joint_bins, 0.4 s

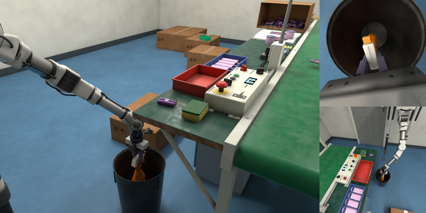R joints -17 53 114 49 -71 -50 -47, 727 -121 354, 0 0 -100, 1 -100 0, 24. Torso joints 563. Camera -21 -744 1167, 74 49 -47, 56 -83 1

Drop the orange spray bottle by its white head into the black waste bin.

128 128 128 127 128 128 129 127 128
